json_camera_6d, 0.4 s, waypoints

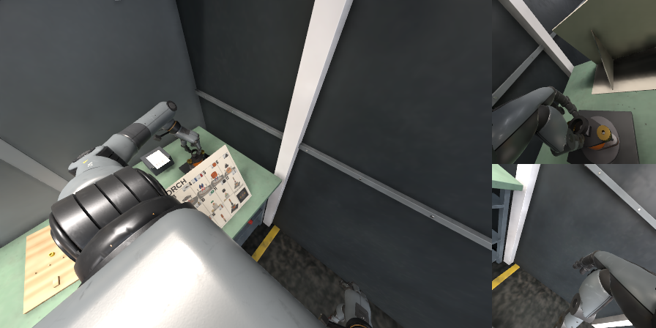R 308 457 544, 0 61 79, 64 -61 47, 96, tips 17 -13 122, 29 106 123, 6 107 125, -18 107 121. L -265 -66 836, -1 62 78, -100 -1 0, 16, tips 15 -24 123, 26 -69 125, 6 -45 65, -13 -42 58. Base. Head 40 52. Camera 1545, 0 -62 -78
{"right": {"position": [0.308, 0.457, 0.544], "rotation": [-0.766, -0.508, 0.393, 0.643, -0.605, 0.470], "gripper": 0.096, "thumb": [0.017, -0.013, 0.122], "index": [0.029, 0.106, 0.123], "middle": [0.006, 0.107, 0.125], "ring": [-0.018, 0.107, 0.121]}, "left": {"position": [-0.265, -0.066, 0.836], "rotation": [-0.005, 0.782, -0.623, -1.000, -0.008, -0.002], "gripper": 0.016, "thumb": [0.015, -0.024, 0.123], "index": [0.026, -0.069, 0.125], "middle": [0.006, -0.045, 0.065], "ring": [-0.013, -0.042, 0.058]}, "base": [0.000, 0.000, 0.000], "head": [0.698, 0.900]}

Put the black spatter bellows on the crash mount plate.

{"right": {"position": [0.308, 0.456, 0.545], "rotation": [-0.766, -0.504, 0.400, 0.643, -0.600, 0.476], "gripper": 0.096, "thumb": [0.017, -0.013, 0.122], "index": [0.029, 0.106, 0.124], "middle": [0.006, 0.107, 0.125], "ring": [-0.018, 0.107, 0.121]}, "left": {"position": [-0.264, -0.065, 0.837], "rotation": [-0.193, 0.768, -0.611, -0.981, -0.155, 0.115], "gripper": 0.002, "thumb": [0.017, -0.027, 0.123], "index": [0.025, -0.065, 0.124], "middle": [0.006, -0.044, 0.066], "ring": [-0.013, -0.041, 0.059]}, "base": [0.001, 0.000, 0.001], "head": [0.697, 0.900]}
